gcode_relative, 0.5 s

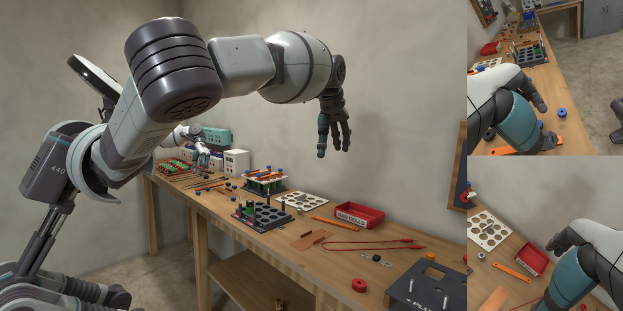R 583 -636 311, 0 0 -100, 100 0 0, 119, tips 21 -14 152, 30 130 154, 6 130 155. L 612 95 106, -36 -5 -93, 5 100 -7, 22, tips 21 -29 153, 23 -87 155, 9 -54 93. Base. Camera -193 -966 464, 70 69 -20, 70 -72 -3

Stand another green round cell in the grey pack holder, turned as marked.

T2 G91 G1 X20.8 Y131.7 Z-5.3 A-3.1 B-14.5 C0.5 S21.8
